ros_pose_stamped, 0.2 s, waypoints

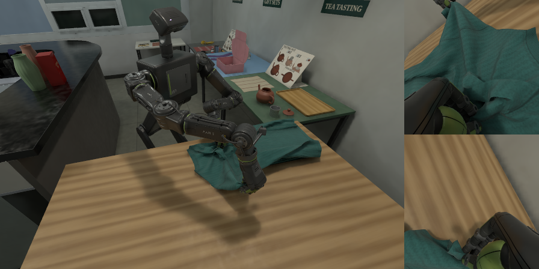R 674 -204 921, -34 2 -94, 94 -5 -34, 0, tips 15 38 125, 21 51 125, 5 50 126, -12 47 122, -28 49 110. L 403 -26 819, 1 1 -100, -95 31 0, 2, tips 14 -35 125, 22 -52 126, 2 -51 126, -13 -48 122, -27 -49 109. Base. Camera 841 -605 1488, -54 56 -63, 73 68 -3
right_pose: {position: {x: 0.6739, y: -0.2037, z: 0.9206}, orientation: {x: -0.714, y: -0.678, z: 0.120, w: 0.126}}
right_gripper: {position: 0.0000}
right_thumb: {thumb_x: 0.0150, thumb_y: 0.0376, thumb_z: 0.1247}
right_index: {index_x: 0.0208, index_y: 0.0508, index_z: 0.1254}
right_middle: {middle_x: 0.0045, middle_y: 0.0499, middle_z: 0.1265}
right_ring: {ring_x: -0.0124, ring_y: 0.0472, ring_z: 0.1217}
right_little: {little_x: -0.0280, little_y: 0.0487, little_z: 0.1096}
left_pose: {position: {x: 0.4025, y: -0.0258, z: 0.8191}, orientation: {x: -0.589, y: 0.808, z: 0.000, w: 0.004}}
left_gripper: {position: 0.0015}
left_thumb: {thumb_x: 0.0143, thumb_y: -0.0348, thumb_z: 0.1248}
left_index: {index_x: 0.0217, index_y: -0.0515, index_z: 0.1260}
left_middle: {middle_x: 0.0023, middle_y: -0.0510, middle_z: 0.1258}
left_ring: {ring_x: -0.0132, ring_y: -0.0482, ring_z: 0.1215}
left_little: {little_x: -0.0271, little_y: -0.0488, little_z: 0.1095}
base: {forward: 0.0000, left: 0.0000, turn_left: 0.000}

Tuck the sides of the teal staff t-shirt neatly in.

right_pose: {position: {x: 0.6739, y: -0.2036, z: 0.9207}, orientation: {x: -0.714, y: -0.678, z: 0.120, w: 0.126}}
right_gripper: {position: 0.0005}
right_thumb: {thumb_x: 0.0194, thumb_y: 0.0732, thumb_z: 0.1064}
right_index: {index_x: 0.0189, index_y: 0.0327, index_z: 0.1161}
right_middle: {middle_x: 0.0050, middle_y: 0.0372, middle_z: 0.1194}
right_ring: {ring_x: -0.0123, ring_y: 0.0477, ring_z: 0.1219}
right_little: {little_x: -0.0275, little_y: 0.0491, little_z: 0.1095}
left_pose: {position: {x: 0.4017, y: -0.0254, z: 0.8252}, orientation: {x: -0.590, y: 0.808, z: 0.001, w: 0.004}}
left_gripper: {position: 0.0000}
left_thumb: {thumb_x: 0.0195, thumb_y: -0.0711, thumb_z: 0.1072}
left_index: {index_x: 0.0188, index_y: -0.0307, index_z: 0.1159}
left_middle: {middle_x: 0.0046, middle_y: -0.0404, middle_z: 0.1203}
left_ring: {ring_x: -0.0128, ring_y: -0.0477, ring_z: 0.1211}
left_little: {little_x: -0.0270, little_y: -0.0487, little_z: 0.1095}
